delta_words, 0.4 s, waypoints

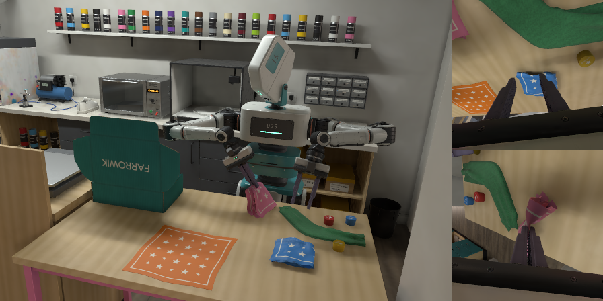R 149 637 1449, 54 83 -15, -80 56 21, 3. L 307 616 1246, -27 88 -39, 92 12 -37, 50. Base. Camera 747, 1 32 95, 100 -4 0

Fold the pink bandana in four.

R left 35 down 19 away 10 tipnear 1 tipright 5 close 3 L right 0
